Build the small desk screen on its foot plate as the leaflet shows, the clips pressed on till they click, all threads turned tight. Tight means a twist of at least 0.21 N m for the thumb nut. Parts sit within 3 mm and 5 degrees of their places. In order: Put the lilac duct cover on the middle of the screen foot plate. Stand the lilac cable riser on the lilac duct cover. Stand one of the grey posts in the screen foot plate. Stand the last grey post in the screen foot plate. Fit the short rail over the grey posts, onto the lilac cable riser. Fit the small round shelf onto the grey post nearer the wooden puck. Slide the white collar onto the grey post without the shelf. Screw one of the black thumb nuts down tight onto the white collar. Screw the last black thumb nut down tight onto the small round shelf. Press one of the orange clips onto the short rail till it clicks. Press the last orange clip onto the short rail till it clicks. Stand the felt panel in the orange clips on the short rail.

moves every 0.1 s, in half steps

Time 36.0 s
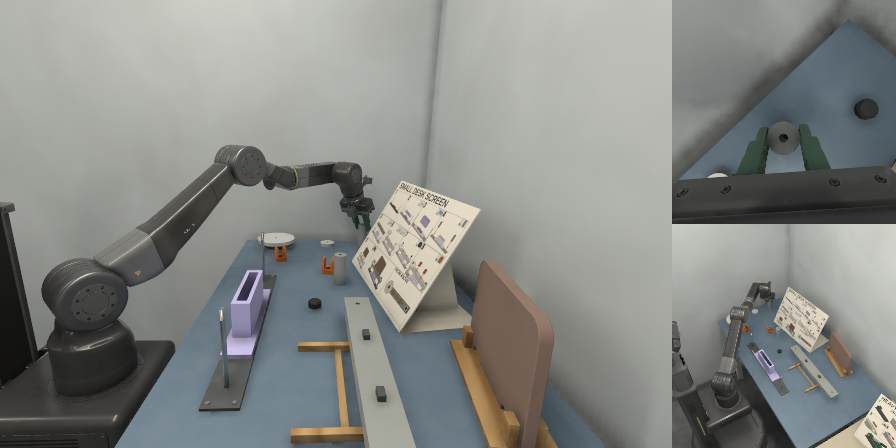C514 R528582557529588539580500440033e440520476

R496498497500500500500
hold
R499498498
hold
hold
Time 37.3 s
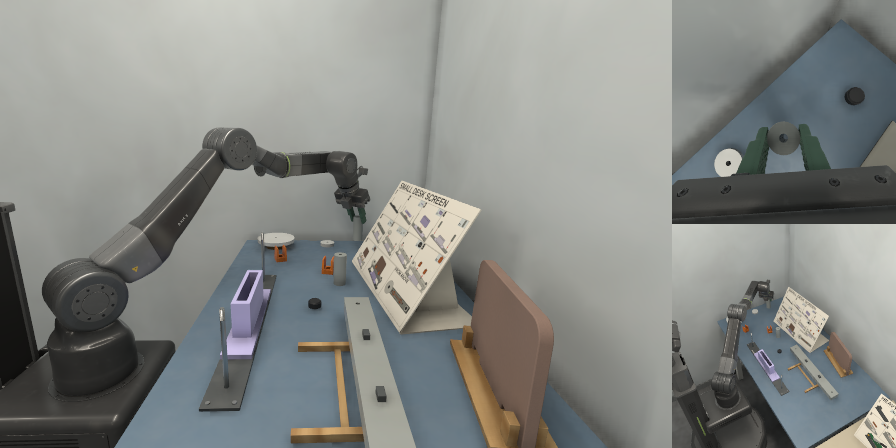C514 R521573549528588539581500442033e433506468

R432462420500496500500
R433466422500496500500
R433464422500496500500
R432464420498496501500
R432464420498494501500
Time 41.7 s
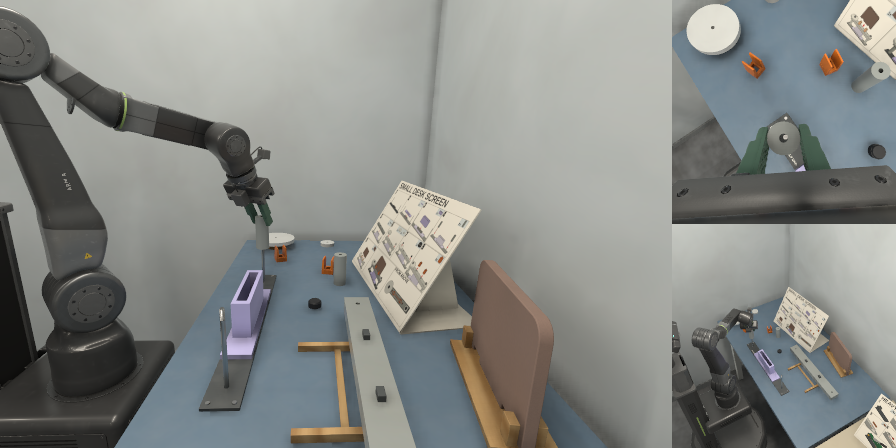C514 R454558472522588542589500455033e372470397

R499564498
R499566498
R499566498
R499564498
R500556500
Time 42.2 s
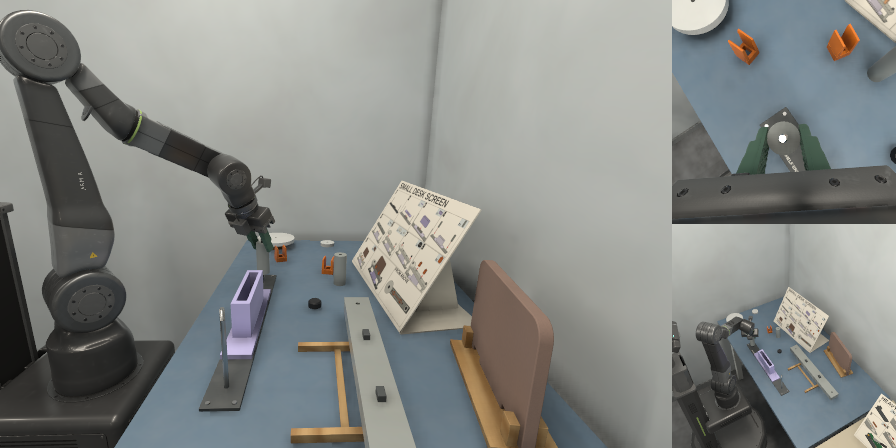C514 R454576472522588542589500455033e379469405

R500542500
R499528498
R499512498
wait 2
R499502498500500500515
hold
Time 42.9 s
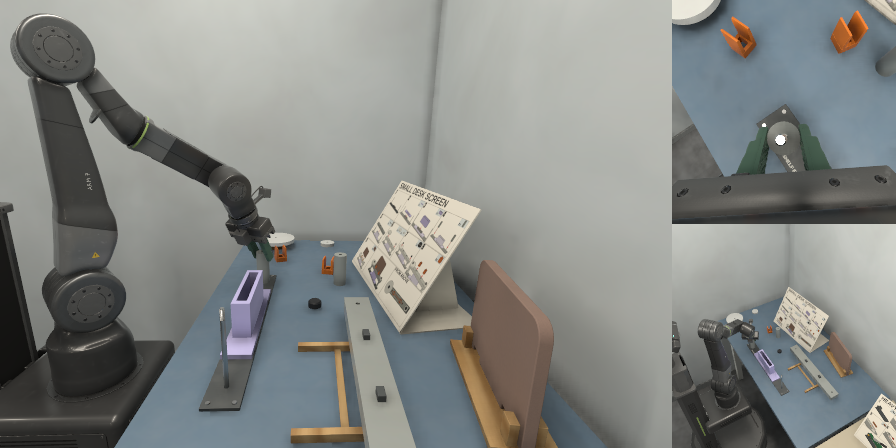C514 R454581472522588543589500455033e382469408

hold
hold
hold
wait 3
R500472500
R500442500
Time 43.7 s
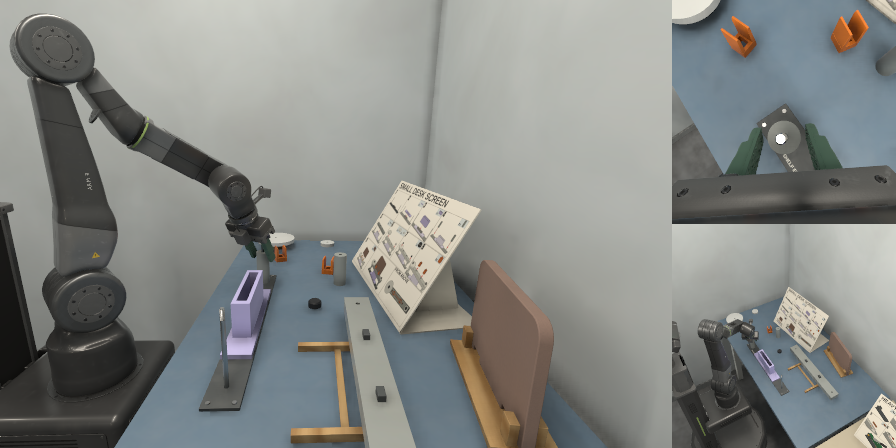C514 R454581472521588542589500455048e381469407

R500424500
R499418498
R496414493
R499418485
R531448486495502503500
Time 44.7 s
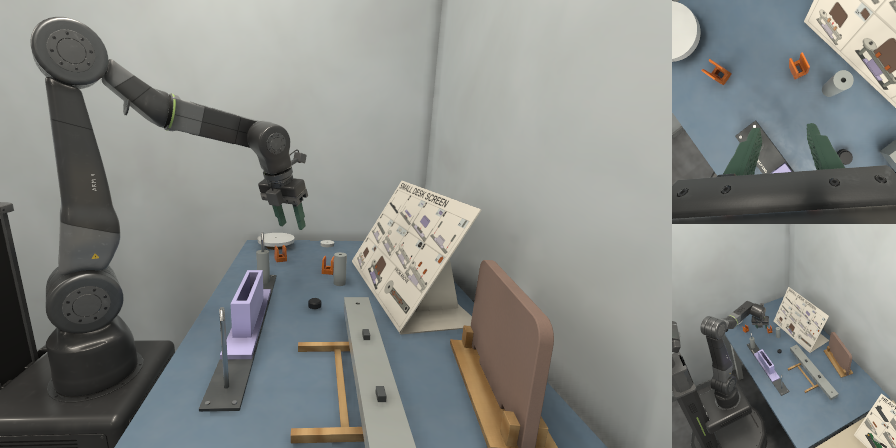C514 R474558470518593532587500451051e390470413

R596528507484508508500
R593532506481508512505
R587542507476510515500
R576548508472512516500
R557544506472510516500
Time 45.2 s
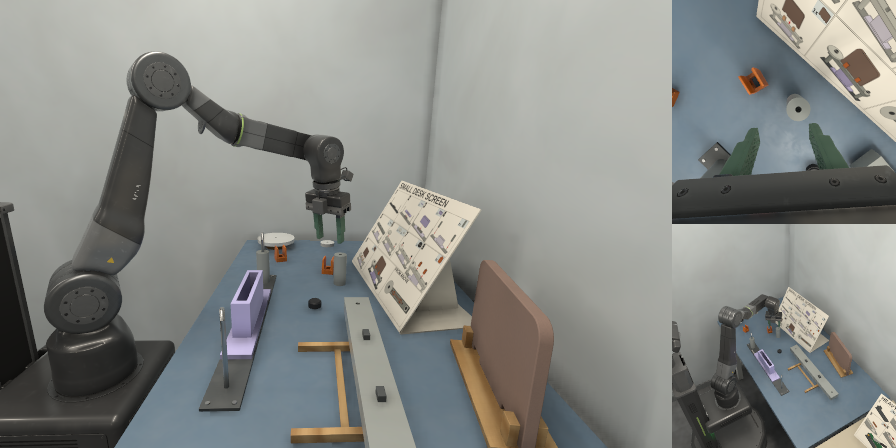C514 R501569473507599510583500444056e417479431

R538536503479508515500
R516520501488506508500
R504504498496502502503
hold
hold
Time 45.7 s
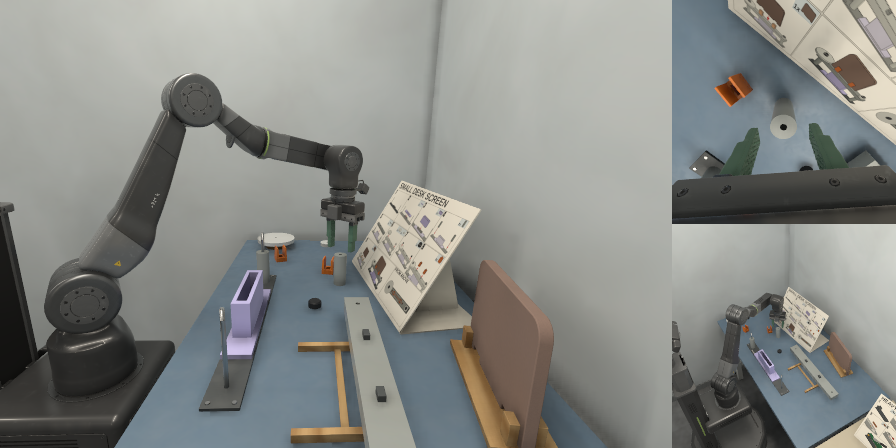C514 R506574474500600500580500441056e426485438

hold
hold
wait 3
R496496497
hold
hold
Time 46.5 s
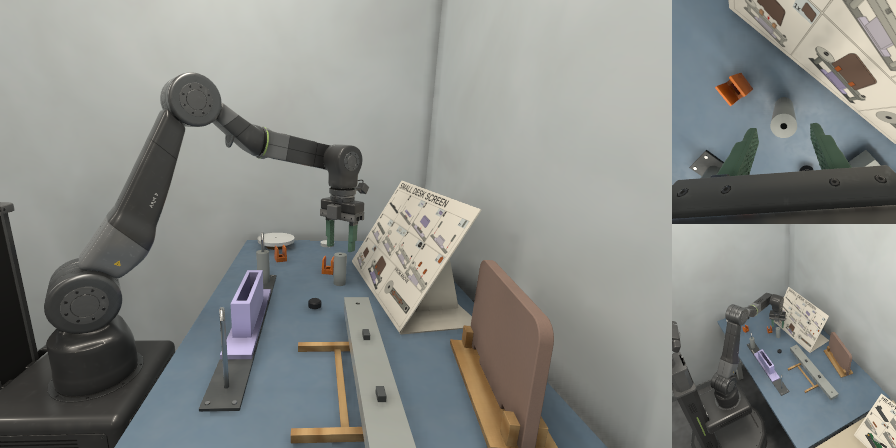C514 R506574473500600500580500441059e426485438

hold
R498518501
R498538501
R497546499
R498540496
R499522498
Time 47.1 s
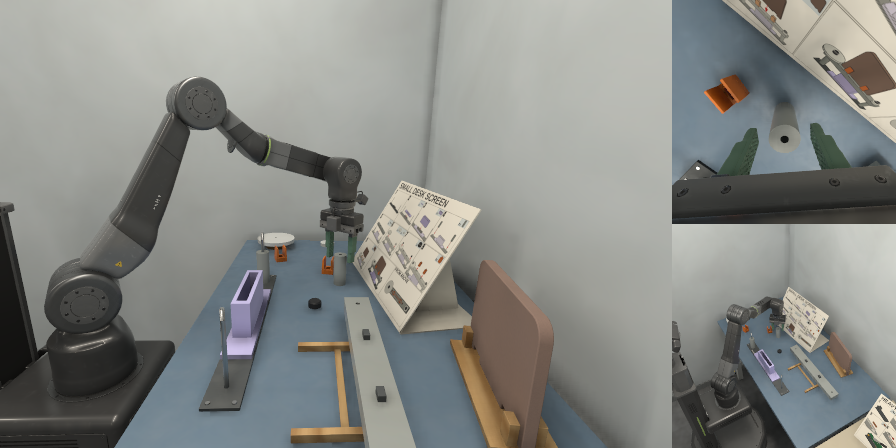C514 R506582474500600500580500441059e428486439

R499506498
hold
R497498499500500500460
R497498499500500500460
R499498498500500500460
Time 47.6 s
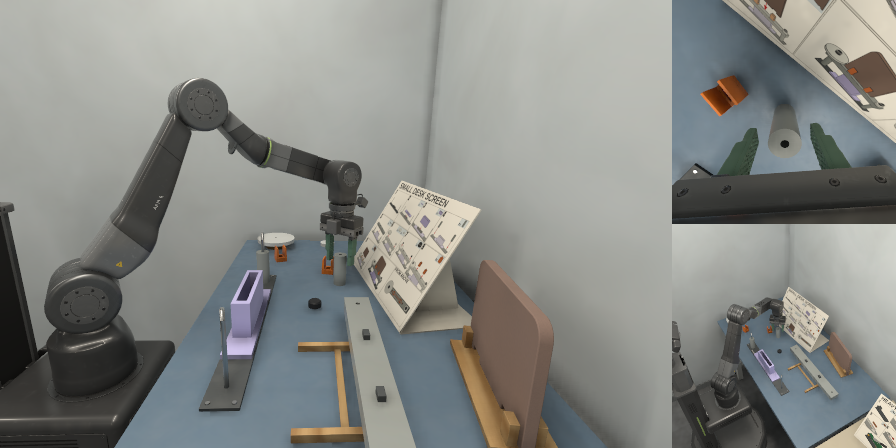C514 R506583474500600500580500441059e429487440

hold
hold
R497498499500500500460
hold
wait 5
R497470495
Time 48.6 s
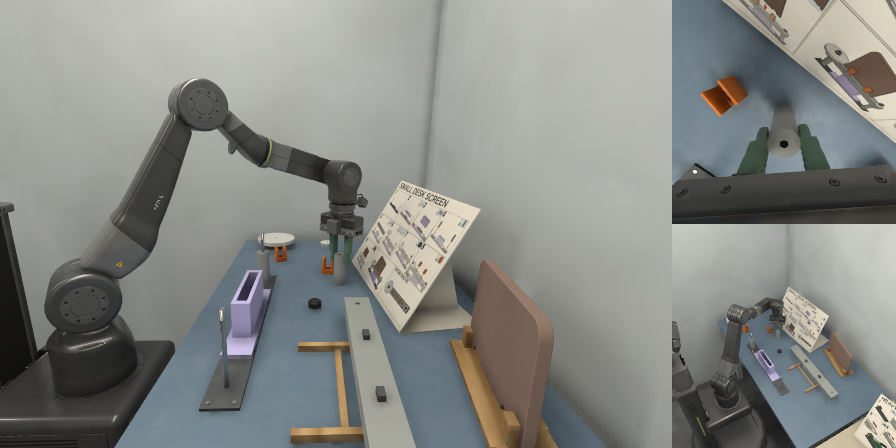C514 R506583474500600500580500441032e429487440

R494446488
R480442456
R467456423500502500500
R458462405500504500500
R458464405
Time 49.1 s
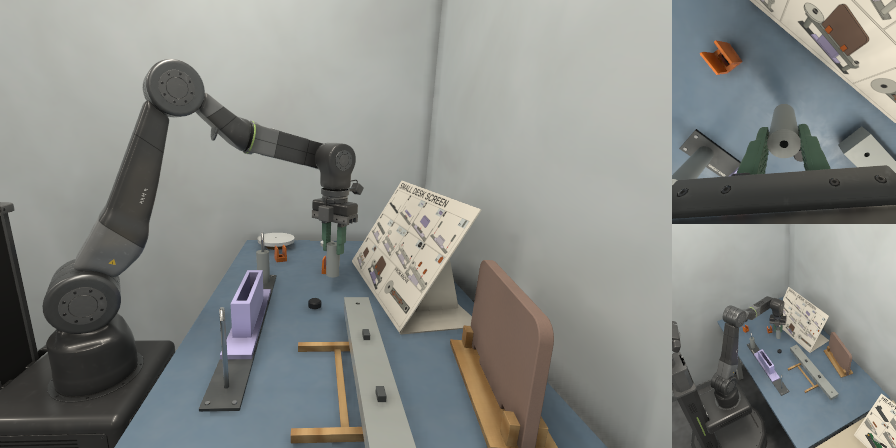C514 R500571460500600500579500439032e419479430

R456464406500502500500
R457464403
R457464403500502500500
R458464405
R456464406498502501500
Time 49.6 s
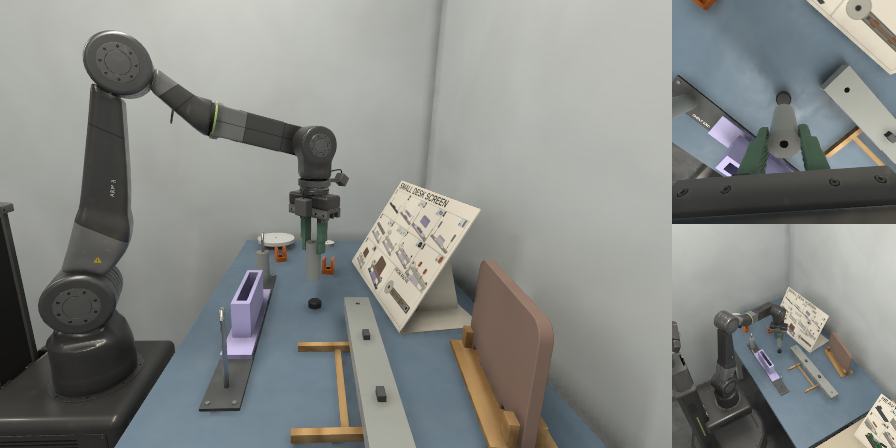C514 R489562434500600501579501438032e404472416

R456464406498504501500
R458466405
R458464405
R458464405498502501500
R458464405
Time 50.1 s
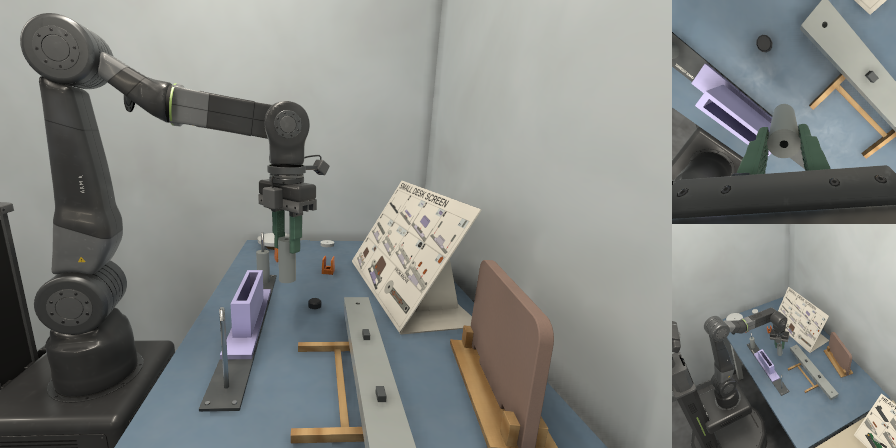C514 R478554411500600501577501437032e388469408

R458466405499502498500
R458466405499504498500
R458464405
R460464406498502501500
R460466406498502501500
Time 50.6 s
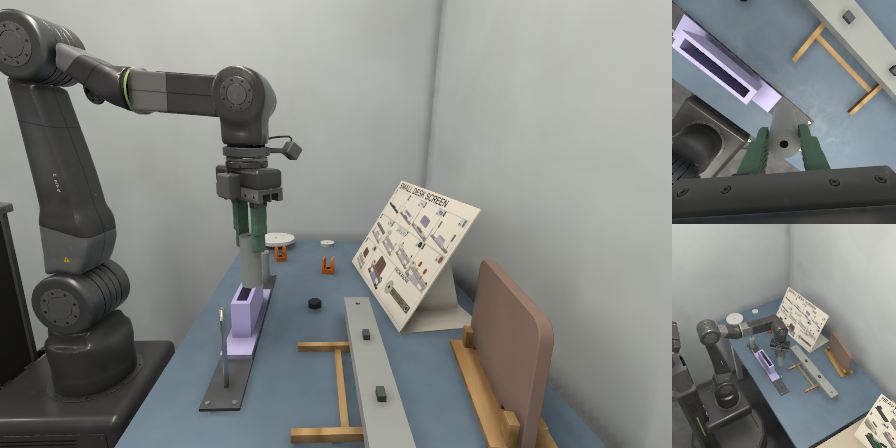C514 R466544383500600501576500434032e378469406

R461470412498502501500
R471494434
R483518459
R494520480
hold
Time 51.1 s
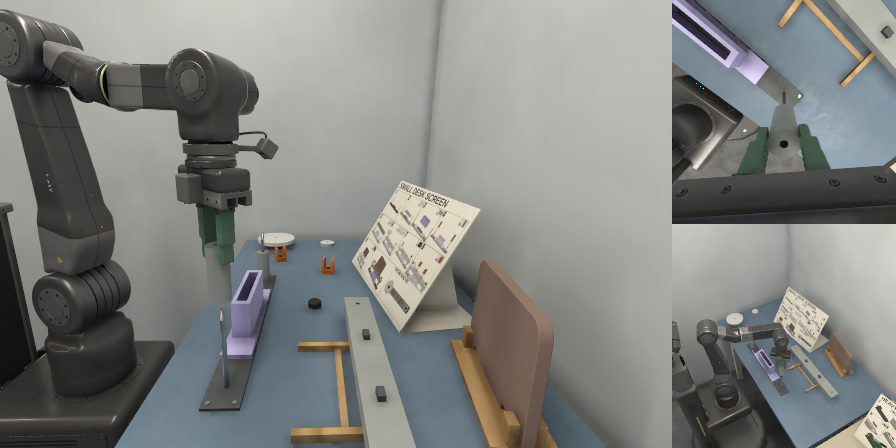C514 R459544368500600500575500434032e377469407

hold
hold
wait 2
R502500504
hold
hold
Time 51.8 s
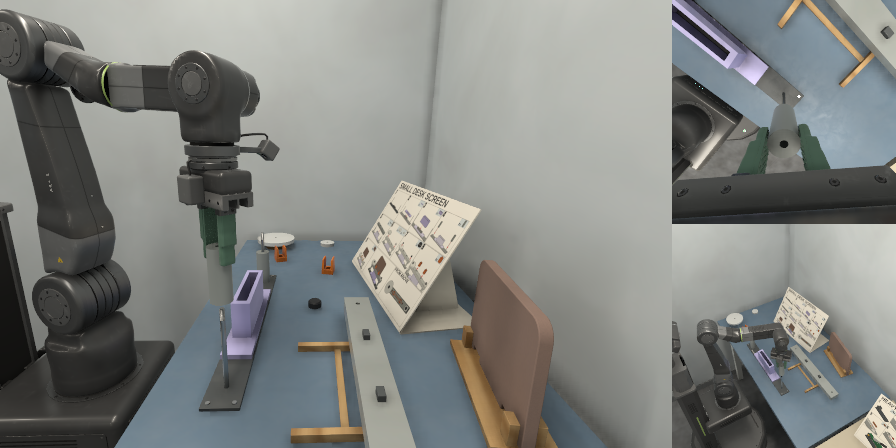C514 R460544369500600500575500434032e377469407

hold
R498510501
R498520501
R500522500
R500520500
R498520501
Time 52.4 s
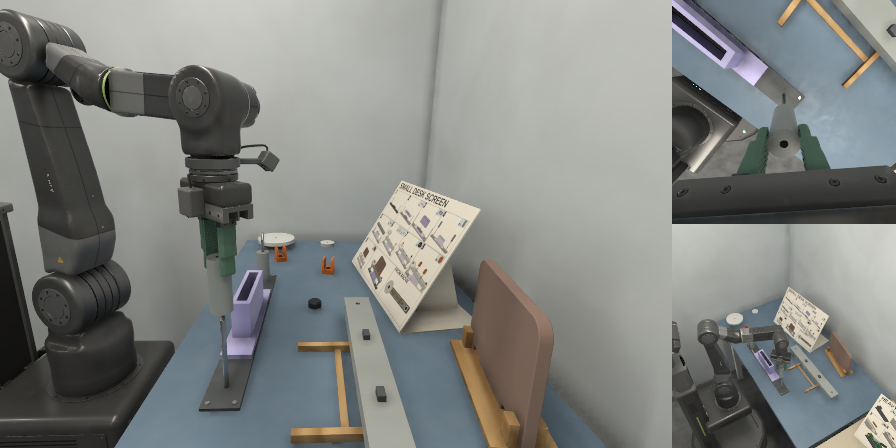C514 R460548369500600500575500434032e378469406

R499518503
R499518503
R500518500
hold
R500504500
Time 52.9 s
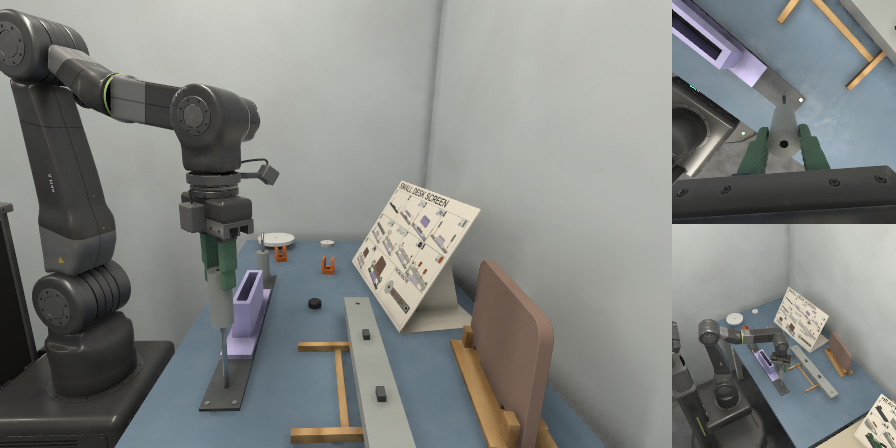C514 R460553369500600500575500434032e379469406

hold
hold
R500520500
R498544501
R498560501
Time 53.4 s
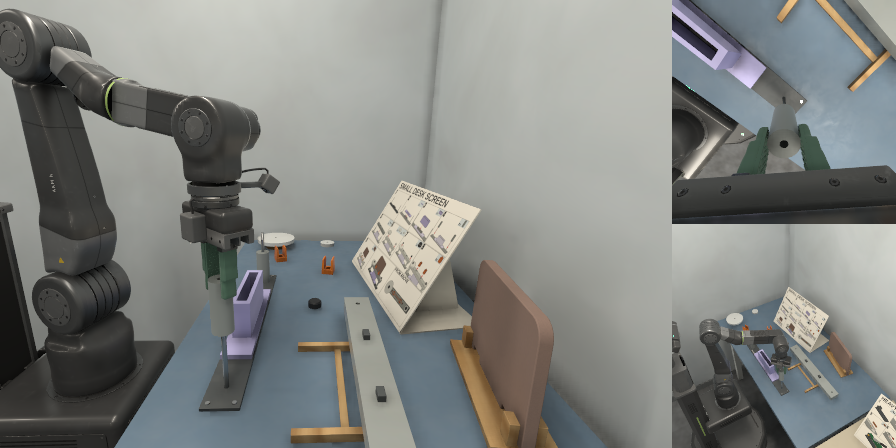C514 R460558369500600500575500434032e381469406

R500564500
R500564500
R498564501
R498562501
R500556500
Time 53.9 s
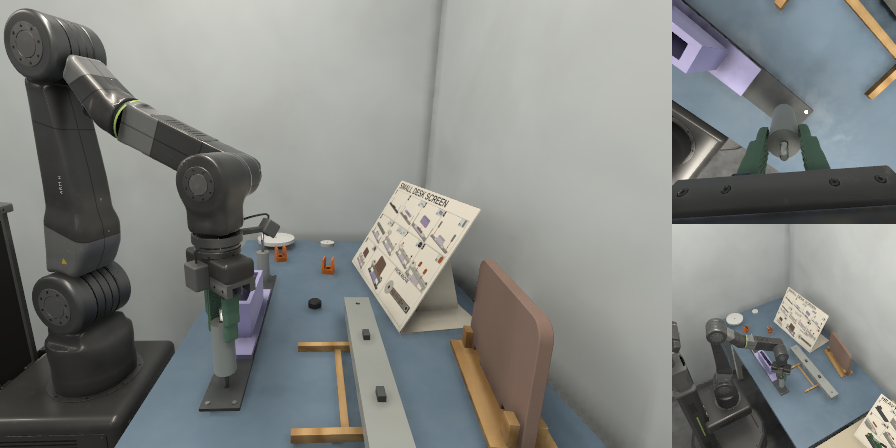C514 R460576369500600500575500434032e389469404

R500542500
R498526501
R498512501
hold
hold
R498504501500500500516
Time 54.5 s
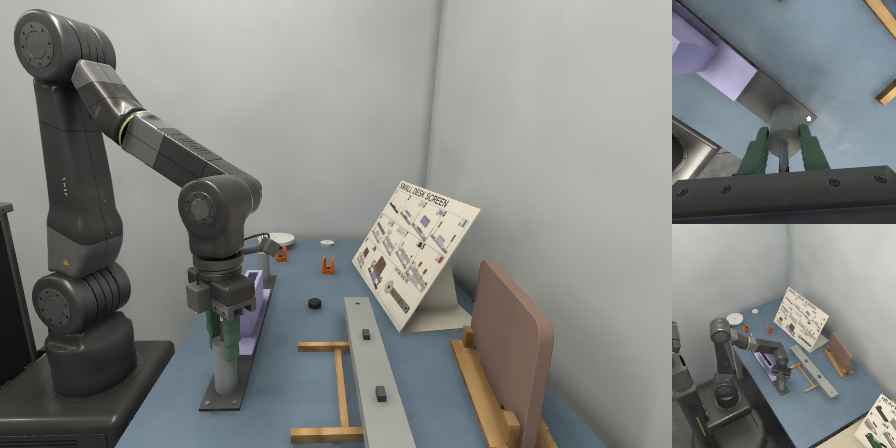C514 R460582369500600500575500434032e392470403

hold
hold
hold
hold
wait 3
R501468502
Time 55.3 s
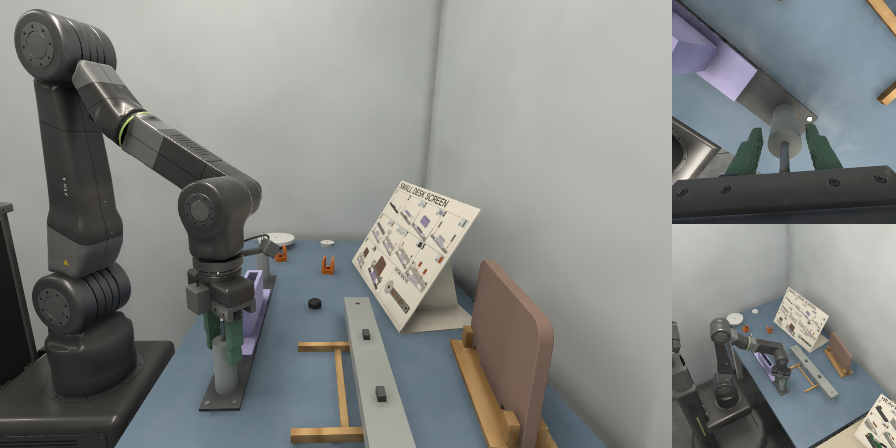C514 R460583369500600500575500434048e393470403

R501438502
R500418500
R500412500
R504408500500498500500
R517416502501494502506
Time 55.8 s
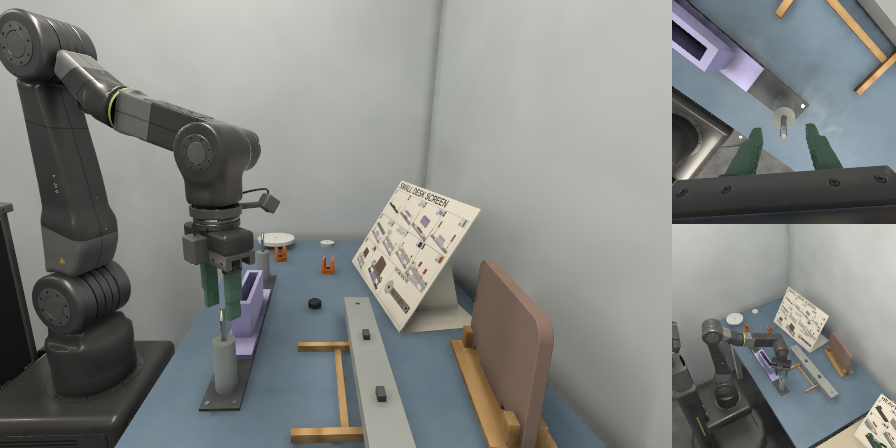C514 R460562369500600500575499434048e382469405

R551462503501480502500
R586510505500468500512
R603538508500462500500
R603540508500460500505
R602540506500460500500
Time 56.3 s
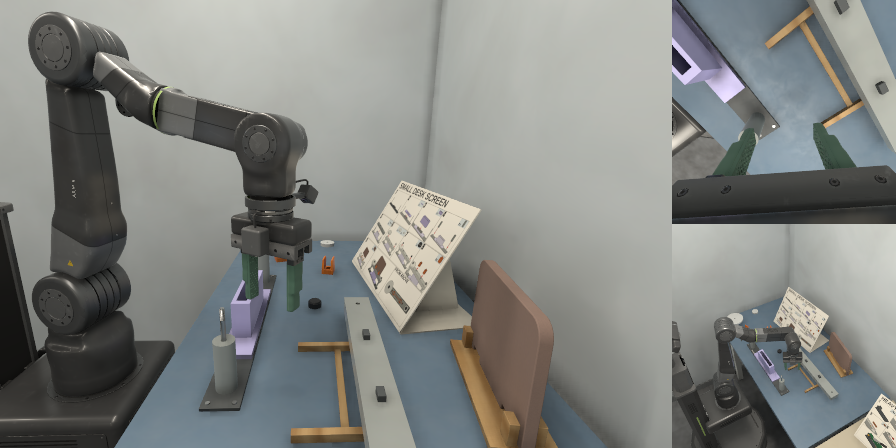C514 R481562370499600500591501457065e401471402

R602540506499460498506
R601542509501460497500
R601540509502462499505
R600540507500462500500
R593540506499464498500
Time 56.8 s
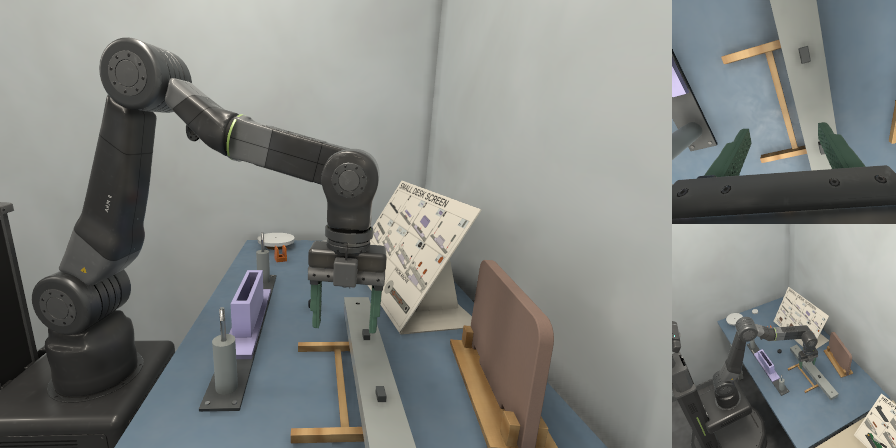C514 R509573372499600500600501493076e428480399

R564544505501474497500
R533544503501486497500
R512526501499494498500
hold
hold
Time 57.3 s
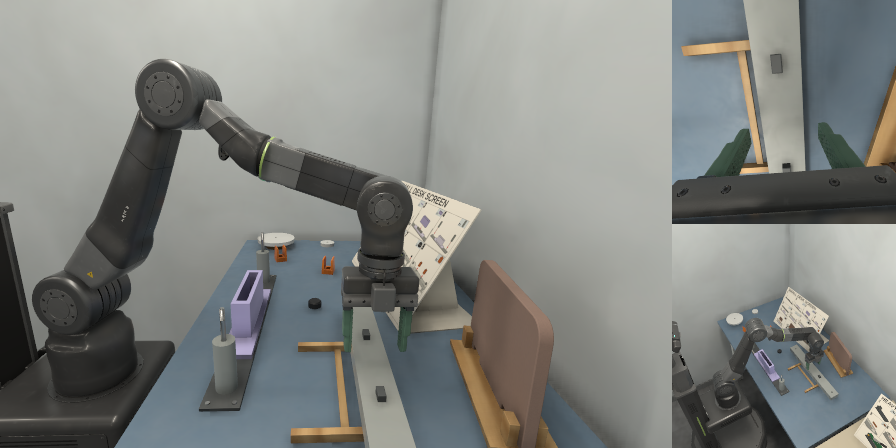C514 R518581373500600500600501506076e438486399

hold
R498500501
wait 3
R496498500
hold
hold
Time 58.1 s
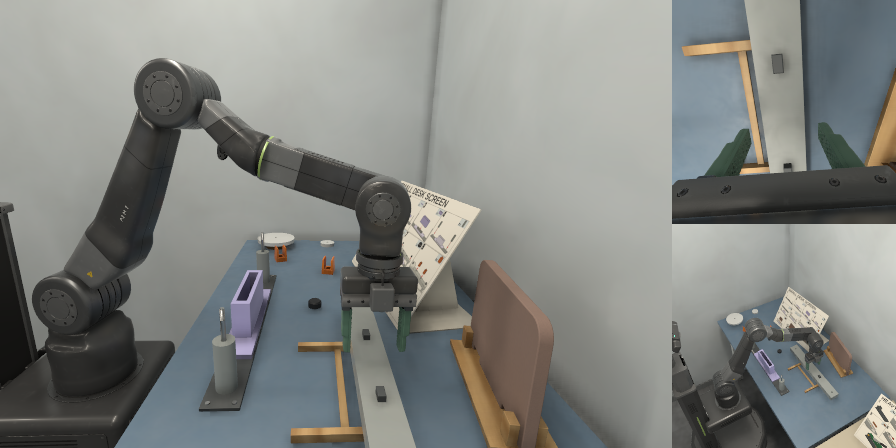C514 R518581373500600500600500506076e437486399

hold
R498516501
R498534501
R498544501
R498542501
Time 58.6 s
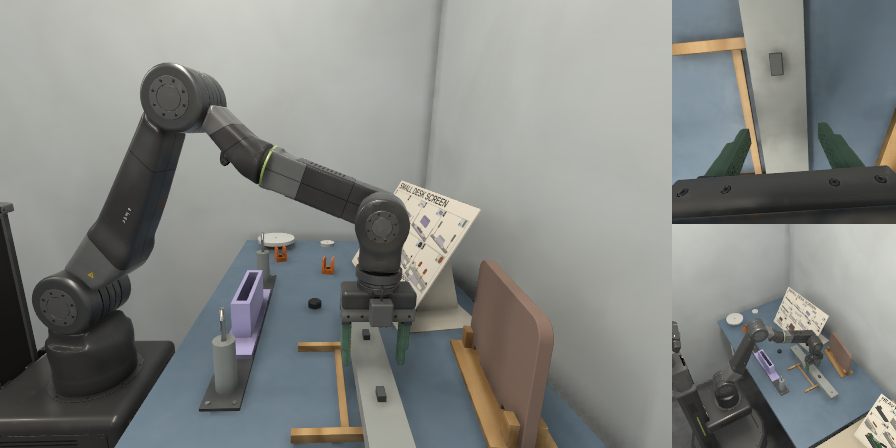C514 R518589373500600500600500506076e440487399

R496540502
R498534501
R498518501
hold
hold
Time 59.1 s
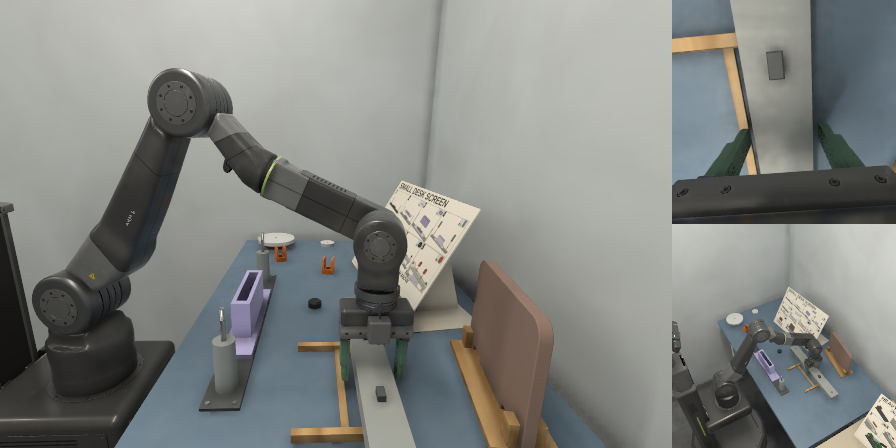C514 R518595373500600500600500506076e442489398

R498498501500500500460
R500498500500500500460
R500498500500500500460
hold
R497500499500500500460
R497500499500500500490
R498500501500500500490
R498500501500500500490
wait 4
R487476509
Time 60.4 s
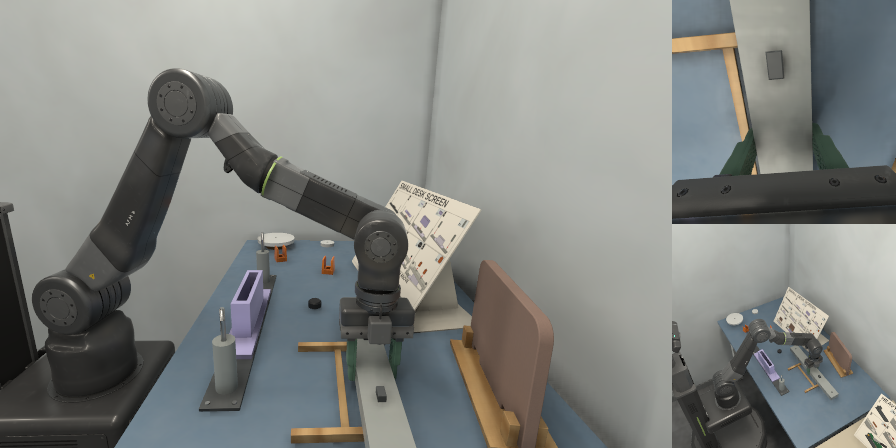C514 R518595373499600500600501506056e442489398

R473450518
R457430534
R442424545
R434424552
R433426553
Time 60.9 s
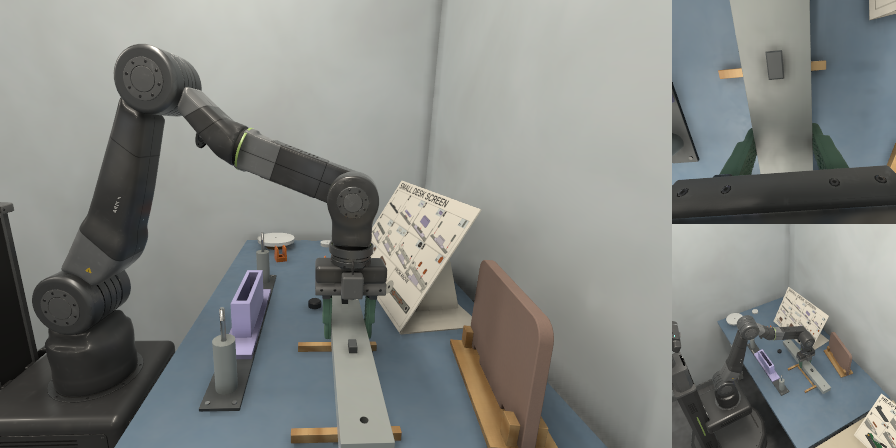C514 R506579382500600500600500506056e426479403

R433430553
R433430553
R429436555
R426444556
R421452561
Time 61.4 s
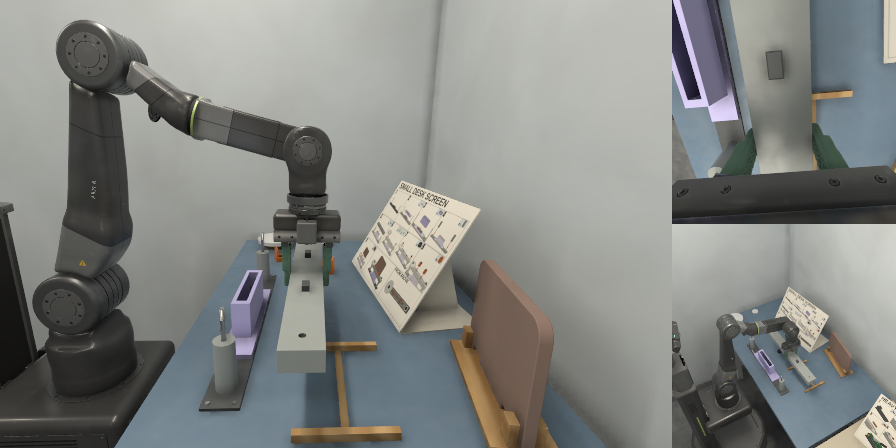C514 R489564395500600500600500506056e402471407

R419460562
R417468565
R417476565
R416478564
R421484561
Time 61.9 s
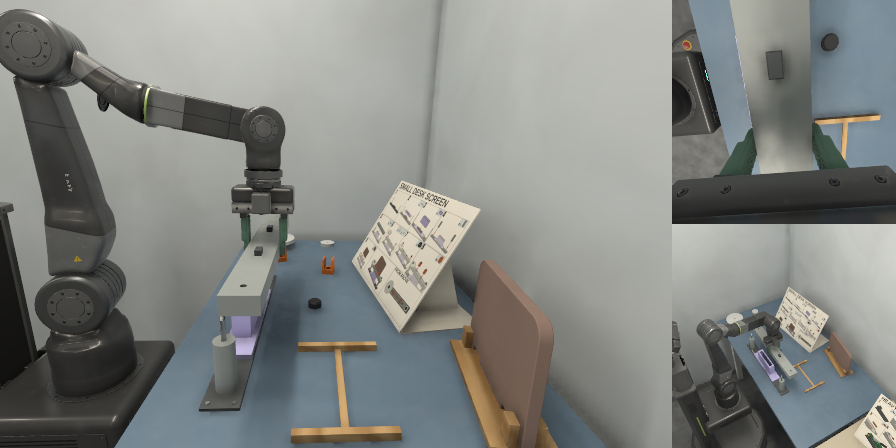C514 R468556411500600499600500506056e378469405

R442502545
R465520527
R486516512
R496504505
hold
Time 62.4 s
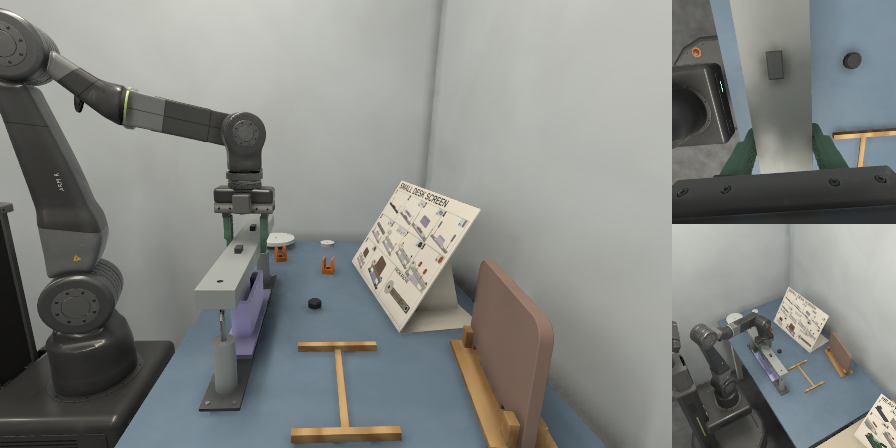C514 R457558420499600500600501506056e371470402

R500496500
hold
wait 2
R502496499
hold
hold
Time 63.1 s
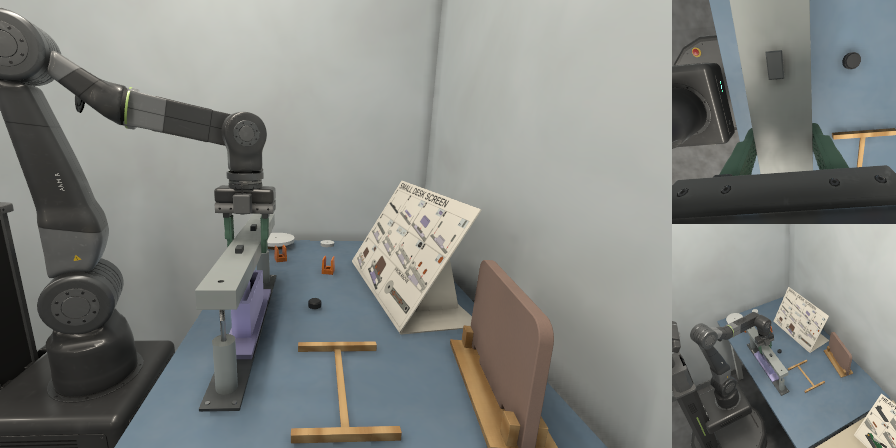C514 R457558420499600500600501506056e372470403

hold
R497506499
R497516499
R499520498
R500516500
R500508500
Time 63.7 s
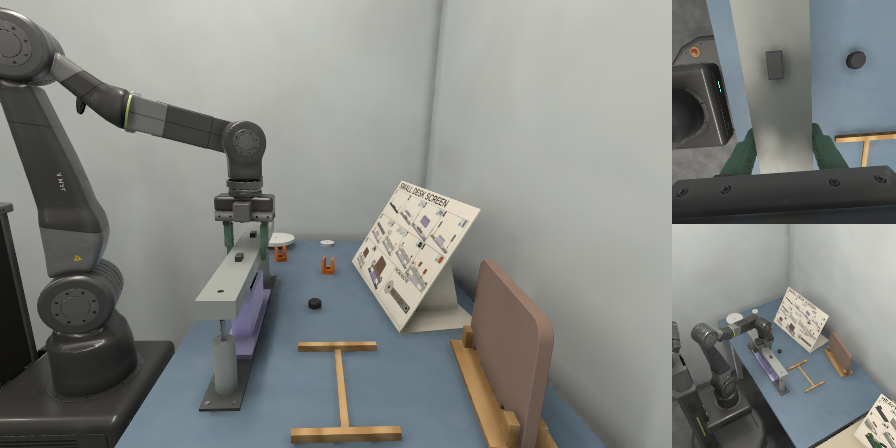C514 R457563420499600500600501506056e373469403

R500500500
hold
hold
R500504500
R500514500
R500518500
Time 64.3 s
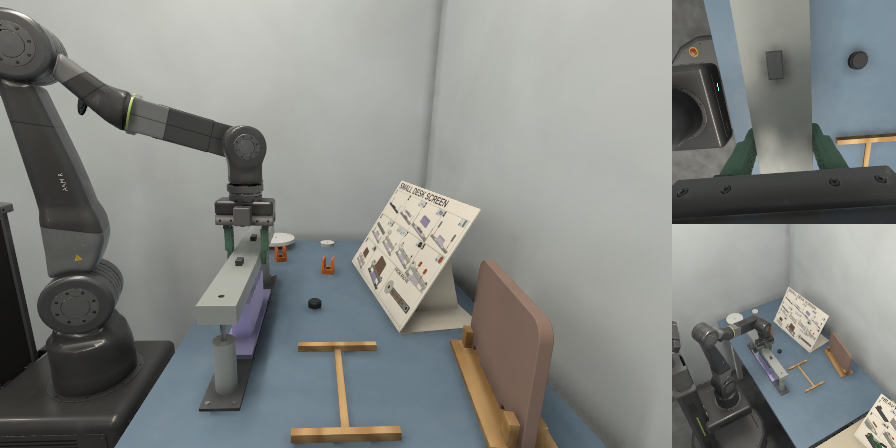C514 R457565420499600500600501506056e374469403

R500516500
hold
R498500501
hold
hold
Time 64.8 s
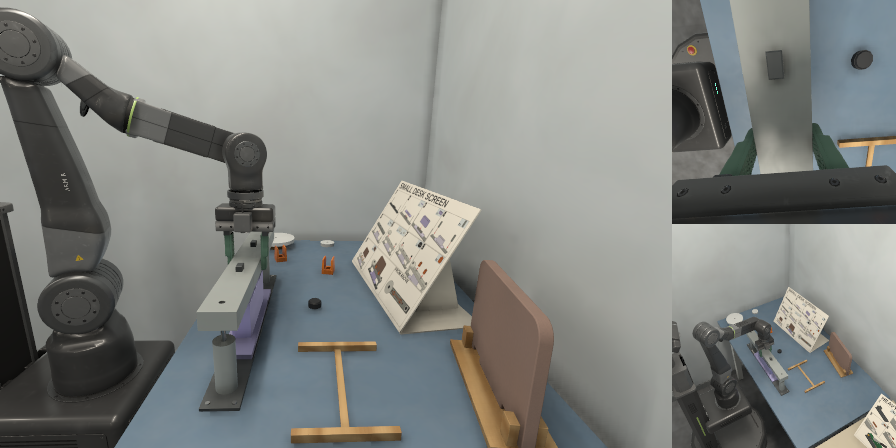C514 R457567420499600499600501506056e375469404

R499490498
R499486498
hold
R500496500
R500502500
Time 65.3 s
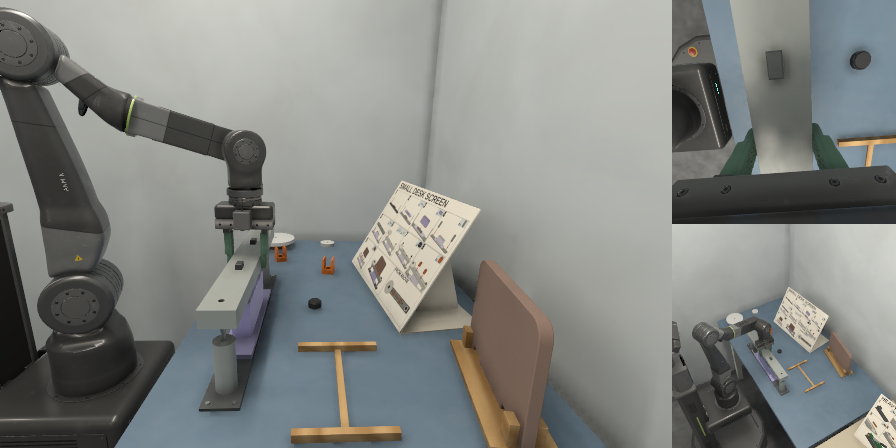C514 R457566420500600500600501506056e374469404

R500506500
R500504500500498500500
R500500500500496500500
R500496500501500497500
R500496500502504499500
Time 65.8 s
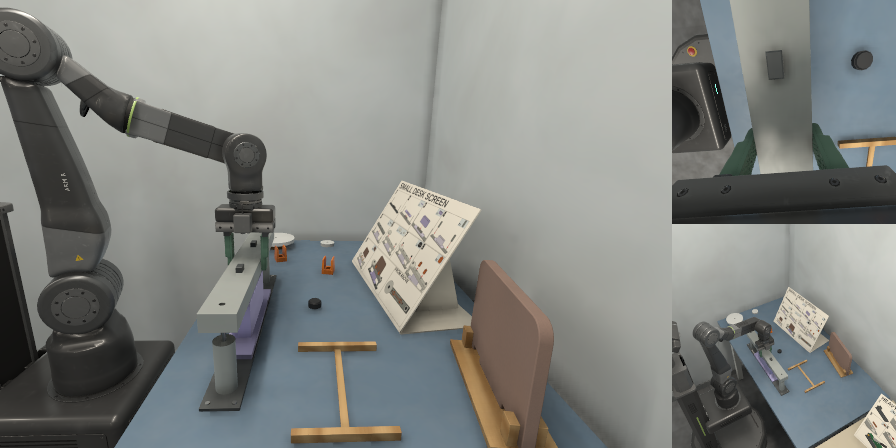C514 R457568420500600500600500506056e375469404

R497496499500502500500
hold
R500496500500498500500
R500496500
R500496500500500500500
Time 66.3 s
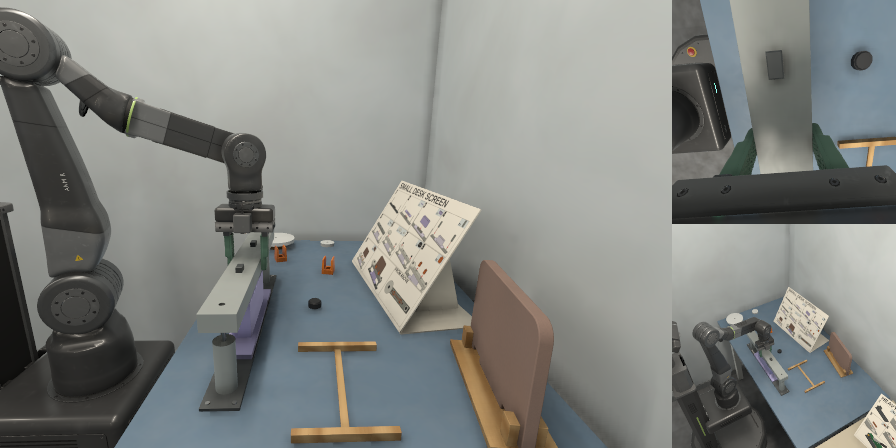C514 R457568420500600500600500506056e375469404

hold
R500500500
R499514498
R499530498
R500534500
